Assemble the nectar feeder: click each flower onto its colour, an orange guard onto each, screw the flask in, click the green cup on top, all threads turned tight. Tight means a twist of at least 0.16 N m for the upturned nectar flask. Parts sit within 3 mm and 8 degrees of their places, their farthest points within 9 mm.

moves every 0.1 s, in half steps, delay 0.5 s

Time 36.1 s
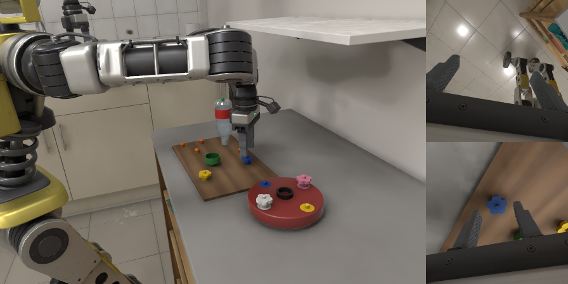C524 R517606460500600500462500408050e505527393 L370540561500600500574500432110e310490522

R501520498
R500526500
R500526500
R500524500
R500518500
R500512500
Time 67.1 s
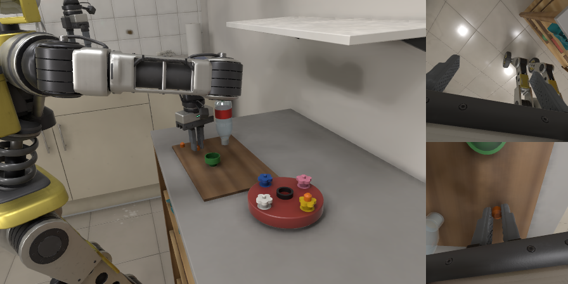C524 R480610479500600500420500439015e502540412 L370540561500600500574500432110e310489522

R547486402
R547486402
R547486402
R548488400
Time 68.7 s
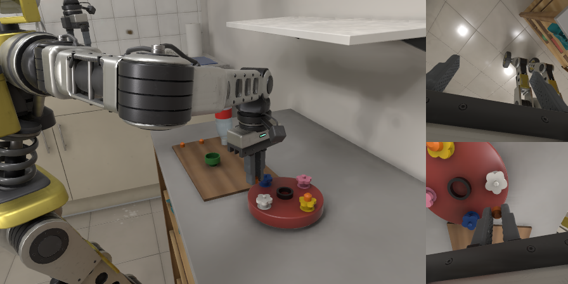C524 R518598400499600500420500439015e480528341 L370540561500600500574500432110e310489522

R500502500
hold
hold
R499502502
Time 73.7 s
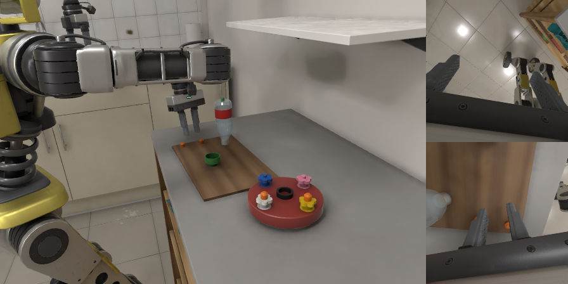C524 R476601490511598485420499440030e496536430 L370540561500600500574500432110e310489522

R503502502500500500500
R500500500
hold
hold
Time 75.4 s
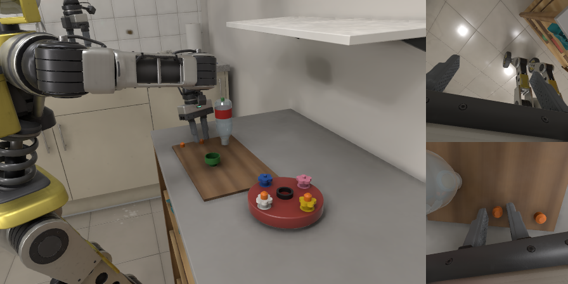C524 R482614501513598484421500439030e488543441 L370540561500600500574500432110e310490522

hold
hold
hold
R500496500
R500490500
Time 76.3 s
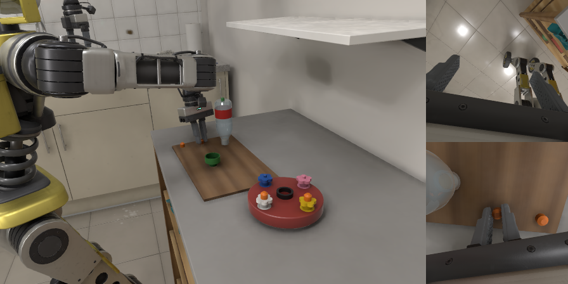C524 R482614501513598484421500439015e488543441 L370540561500600500574500432110e310490522

R474470455
R482476442
R503482431
R524488423
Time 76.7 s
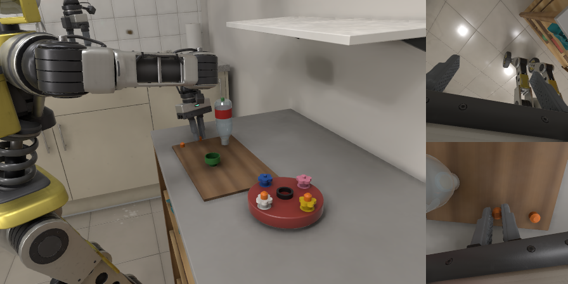C524 R479609499513598484421500439015e490541439 L370540561500600500574500432110e310490522

R542492418
R555494416
R562494416
R565496415
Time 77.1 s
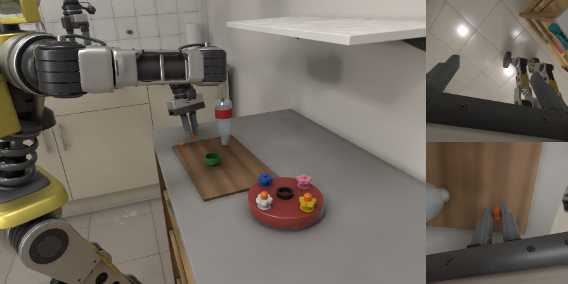C524 R476604487513598484421501439015e496538430 L370540561500600500574500432110e310490522

R565496415
R565496415
R565494418
R567494419
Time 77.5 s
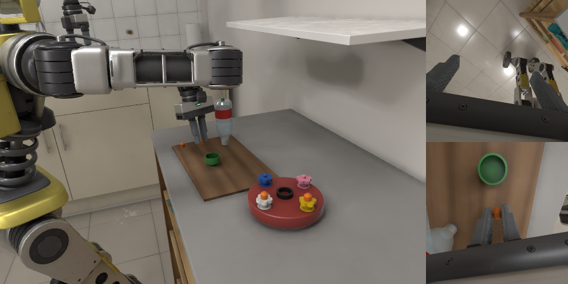C524 R487602468512598484421500439015e503536410 L370540561500600500574500432110e310490522

R571494424e488484424
R575492429
R579490434
R583490436
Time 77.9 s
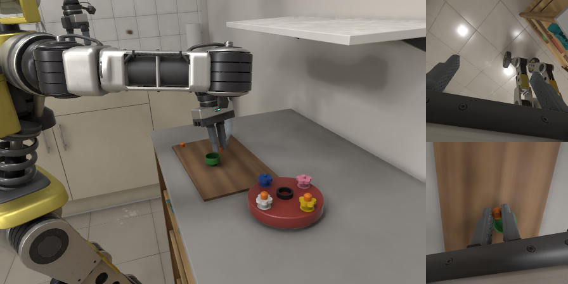C524 R501601450512598484421500439015e504534389 L370540561500600500574500432110e310490522

R586490438
R588488442
R583490446
R573496451
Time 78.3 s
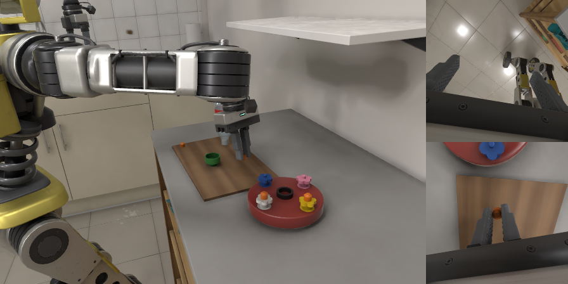C524 R518599434512598484421500439015e501531373 L370540561500600500574500432110e310490522

R559500459
R544502471
R528504482
R513506491
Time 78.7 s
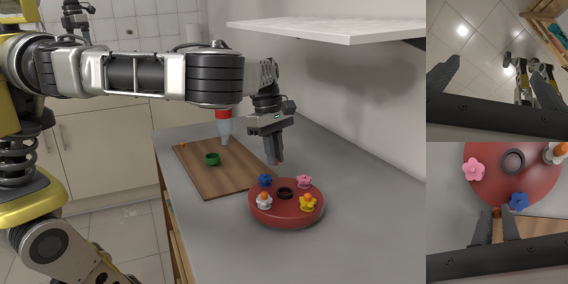C524 R536597421512598484421500439015e498531366 L370540561500600500574500432110e310490522

R504504498
hold
hold
R502502501
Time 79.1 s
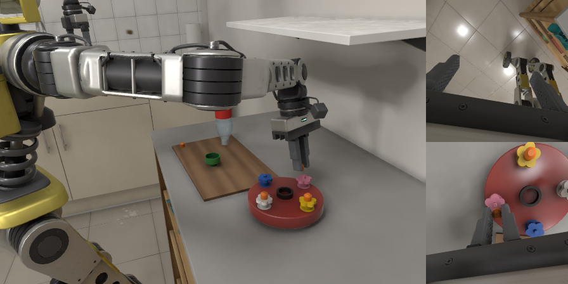C524 R546598414512598484421500439015e498531365 L370540561500600500574500432110e310490522

R502506501
R500510500
R500512500
R500514500
R500518500
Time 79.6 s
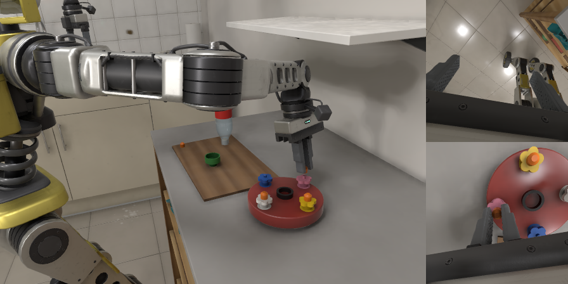C524 R547598414513598484421500439015e498531366 L370540561500600500574500432110e310490522

R500520500
R500522500
R500526500
R500530500
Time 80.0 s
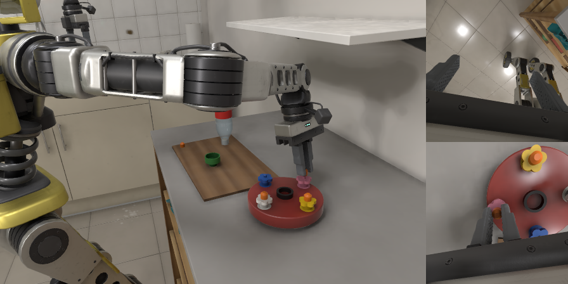C524 R547601414513598484421500439015e498532366 L370540561500600500574500432110e310489522

hold
R500526500
hold
hold
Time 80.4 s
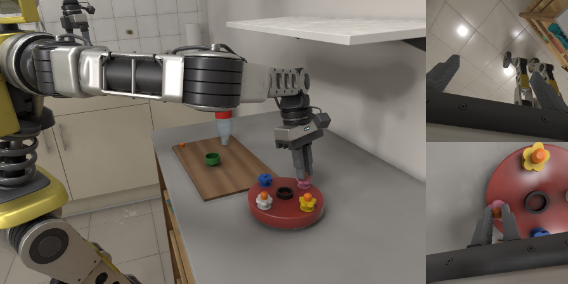C524 R547602414513598484420501439015e499532367 L370540561500600500574500432110e310489522

R500512500
R500502500501500503515
hold
R500500500500500500500
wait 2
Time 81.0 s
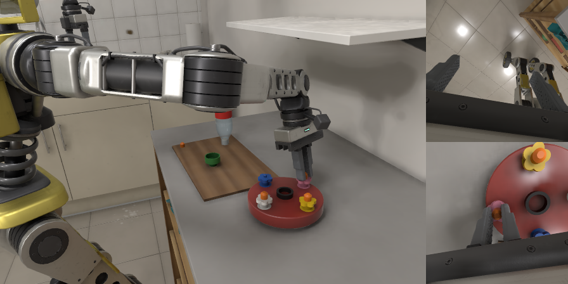C524 R547603414513598483421501439015e499532367 L370540561500600500574500432110e310490522

hold
hold
R500494500
R499486502
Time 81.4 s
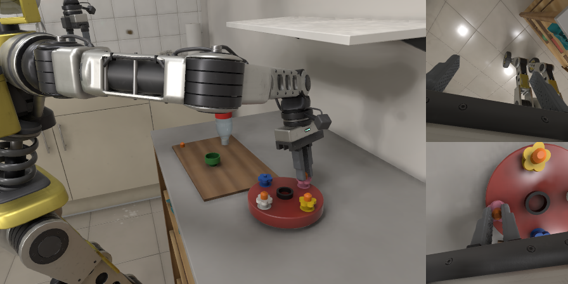C524 R547603414513598483421500439017e499532367 L370540561500600500574500432110e310490522

R492480509
R484478518e502488501
R469480530502500501500
R455484545503500502500
R440494562505500503500
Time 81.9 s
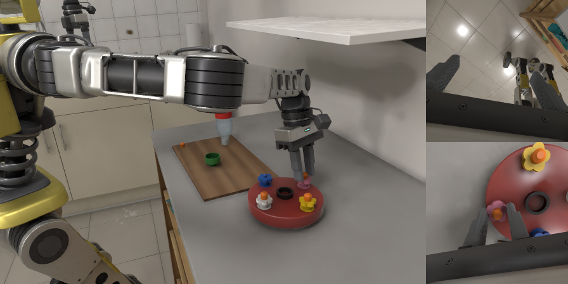C524 R547602414512598483421500439030e499532366 L370540561500600500574500432110e310489522

R428502573505500503503
R423506577504500505500
R421508578504500505500
R420506579505500503500e514502549
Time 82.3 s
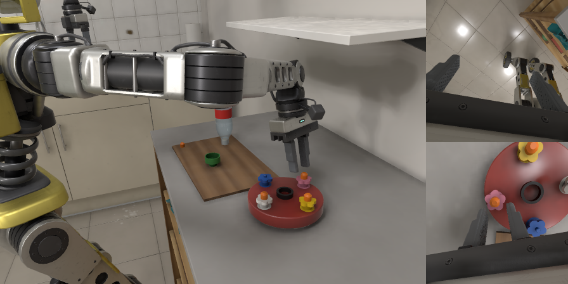C524 R542598419512598484421500439030e499530367 L370540561500600500574500432110e310489522

R420504579505500503500e514498553
R421504580504500505500
R421504580504500505500
R421502580505500503500
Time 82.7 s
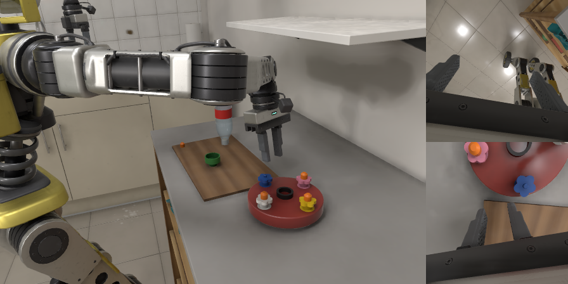C524 R527598435510599488421500439033e501531375 L370540561500600500574500432110e310489522

R420504579507500504500
R420506579
R422506579504500505500
R422510579507500504500
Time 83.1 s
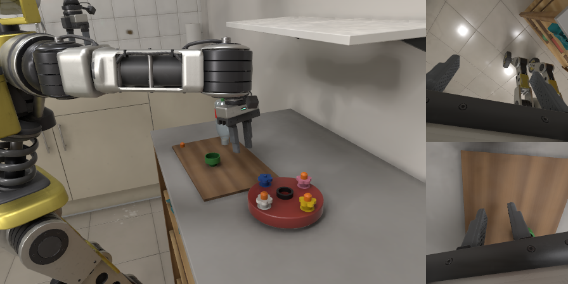C524 R509599452507599491421500439033e504532388 L370540561500600500574500432110e310490522

R421512578507500504500e481510583
R423514577505500503500e476508584
R428516573505500503500
R440516559
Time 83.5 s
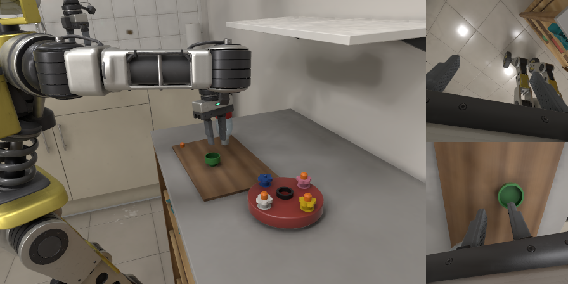C524 R491600470505600494421500439033e504535406 L370540561500600500574500432110e310490522

R454514547503500502500
R471512531503500502500
R485508517
R494504506
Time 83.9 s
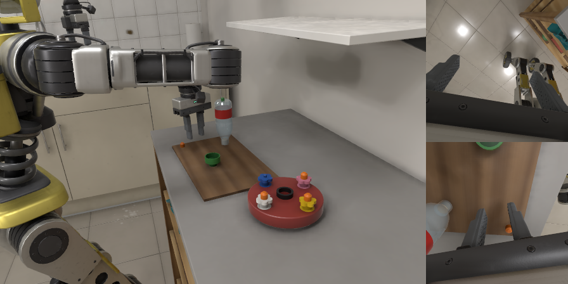C524 R474603487502600498420500439033e499537424 L370540561500600500574500432110e310489522

R497502501
hold
hold
R500506500
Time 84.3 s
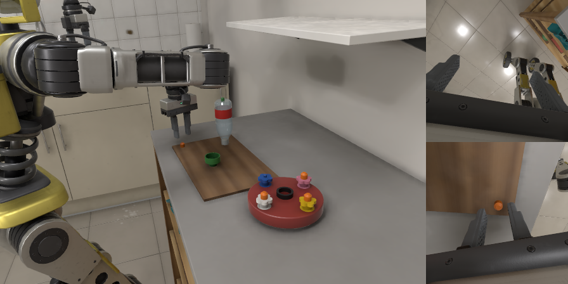C524 R465606496500600500420500440033e495540431 L370540561500600500574500432110e310489522

R500512500
R500522500
R500528500
R501530498
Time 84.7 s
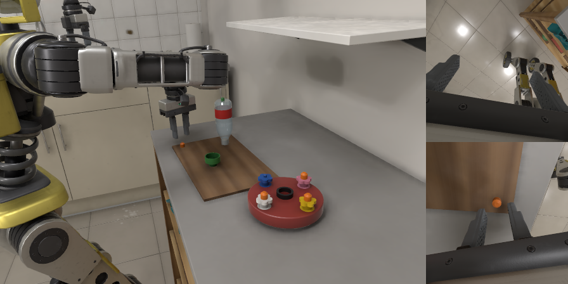C524 R465606496500600500420500440033e495540432 L370540561500600500574500432110e310489522

R500528500
R500520500
R500512500
hold
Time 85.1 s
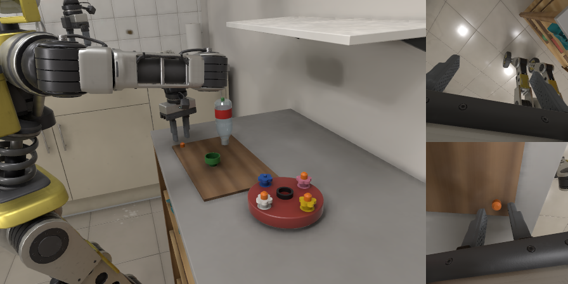C524 R465609496500600500420500439033e494541432 L370540561500600500574500432110e310489522

hold
R500500500500500500467
hold
hold
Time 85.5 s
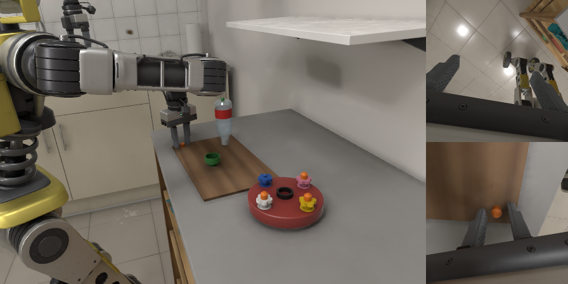C524 R465615496500600500420500439033e493544432 L370540561500600500574500432110e310489522

hold
hold
R502494501
R503486499
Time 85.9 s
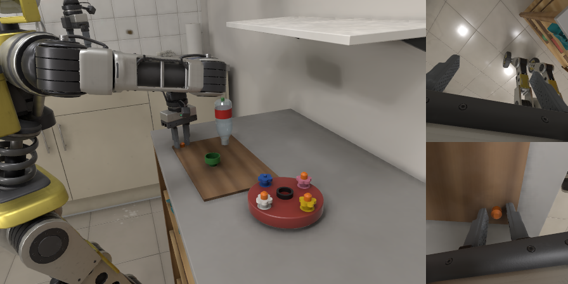C524 R465615496500600500420500439015e493544432 L370540561500600500574500432110e310489522

R508478491
R515474479
R528472463
R537474448
R551478433
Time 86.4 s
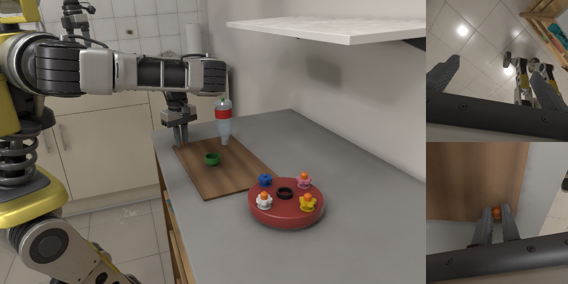C524 R465614496500600500420500439015e494544432 L370540561500600500574500432110e310489522

R562482421
R566484414
R567486412
R567486412
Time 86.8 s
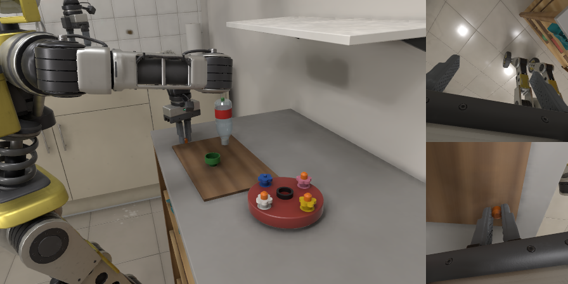C524 R471608489500600500420500439015e498540423 L370540561500600500574500432110e310489522

R567488412
R567488412
R566486414
R566486414
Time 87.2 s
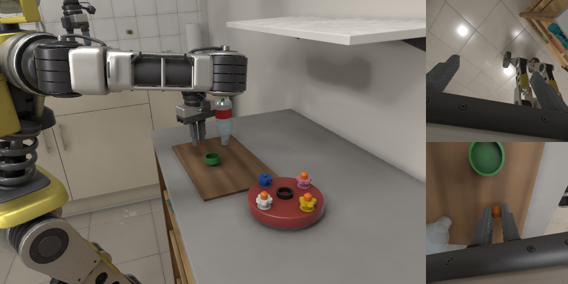C524 R485604470500600500420500439015e504537402 L370540561500600500574500432110e310489522

R567486412
R567486412
R566488414
R562492421
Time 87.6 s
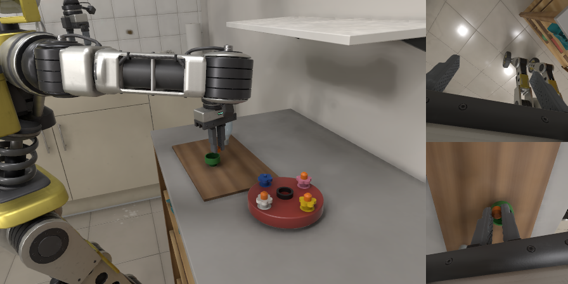C524 R498602453500600500420500439015e504535385 L370540561500600500574500432110e310489522

R553494430
R541498446
R529502461
R518506478
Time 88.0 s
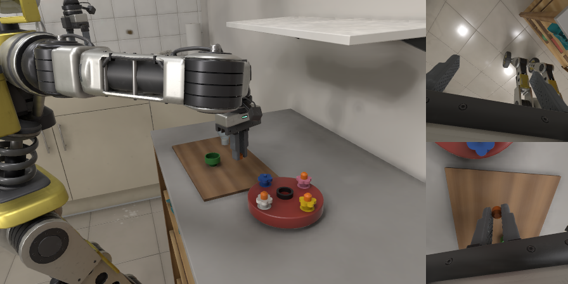C524 R514598432500600500420500439015e497532363 L370540561500600500574500432110e310489522

R508506491
R501504498
hold
hold
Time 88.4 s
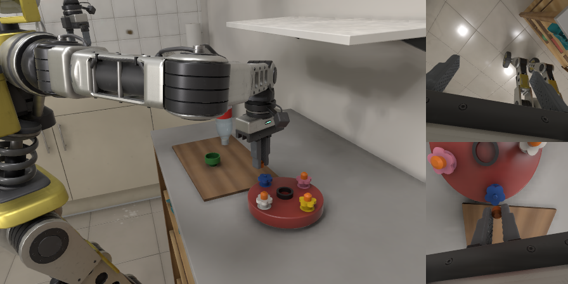C524 R523598419500600500420500439015e493530355 L370540561500600500574500432110e310489522

R500502500
R500506500
R500510500
R500514500
R500516500
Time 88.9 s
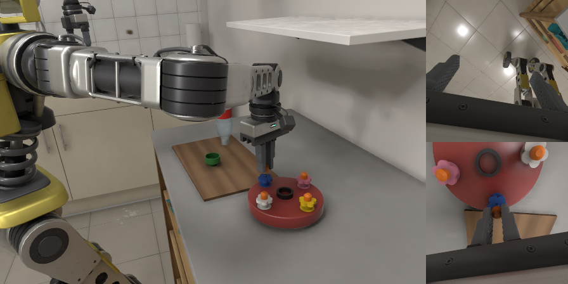C524 R524599418500600500420500439015e492531355 L370540561500600500574500432110e310489522

R500518500
R500520500
R500526500
R500524500
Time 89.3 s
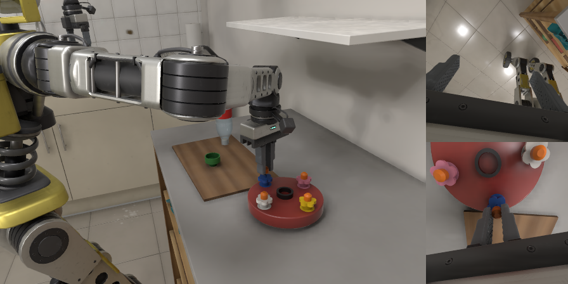C524 R524601418500600500420500439015e492531355 L370540561500600500574500432110e310489522

R500528500
hold
R498526499
hold
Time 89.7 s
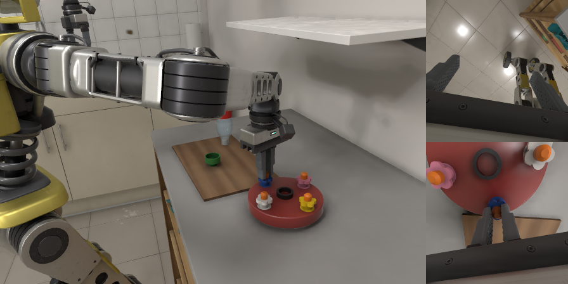C524 R524603418500600500420500440015e493531356 L370540561500600500574500432110e310489522

hold
R500514500
R500504500501498503515
R500500500
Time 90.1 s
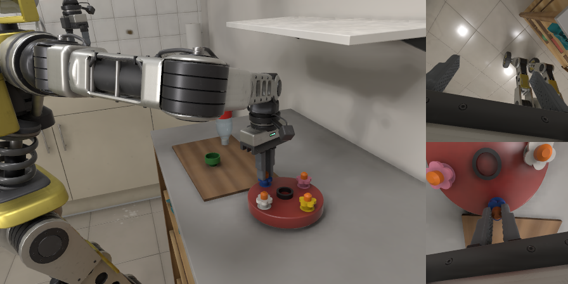C524 R524604418501600500420501440015e493531356 L370540561500600500574500432110e310489522

R500500500500500500500
hold
hold
R500494500
R499486502
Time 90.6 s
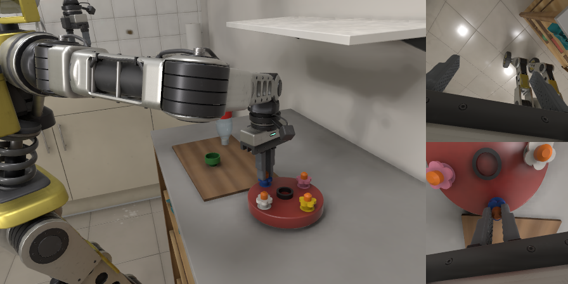C524 R524604418500600500421500439021e493531356 L370540561500600500574500432110e310489522

R497476508
R496468518500498500511
R489460536500494500500
R484454552500492500523e519490531 Le502500501
R479450572500492500500
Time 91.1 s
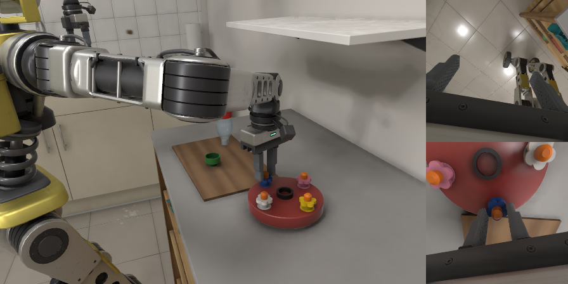C524 R524603418500600500421500439030e493531355 L370540561500600500574500432110e310489522

R477452585500490500512
R473454592500488500500
R472454593500488500511
R473456596500488500500
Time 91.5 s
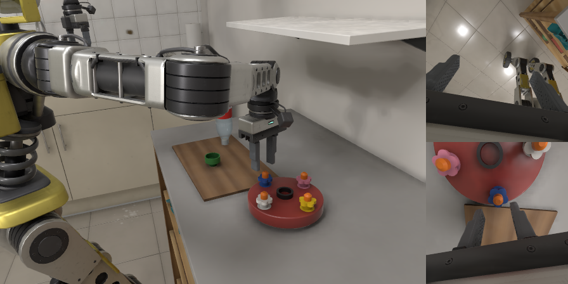C524 R523595424500600500422500437052e495530359 L370540561500600500574500432110e310489522

R472462598500488500500
R472470598500488500500e513480593
R471476600500488500500
R470480601502486501500
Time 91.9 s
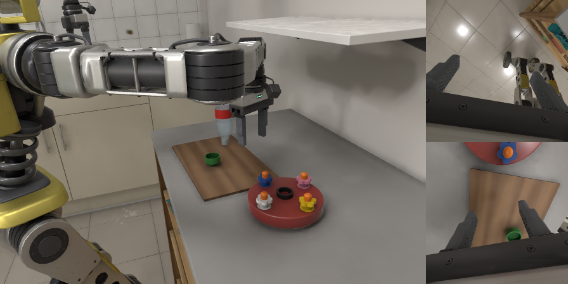C524 R517584442500600500428500431076e501528374 L370540561500600500574500432110e310489522

R470486601503486499500
R471488600501488498500
R472488593500490500500
R477490578500490500500
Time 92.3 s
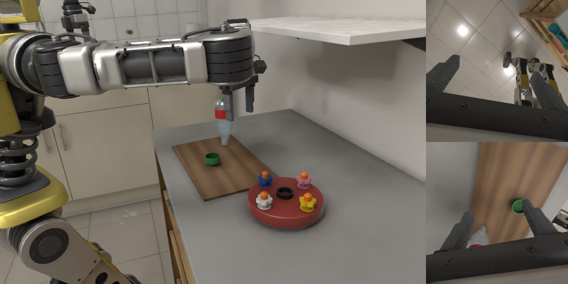C524 R511577464500600499434499425076e505525395 L370540561500600500574500432110e310489522

R484492559503492499500
R491496537503496499500
R494500520
R496502510500498500500
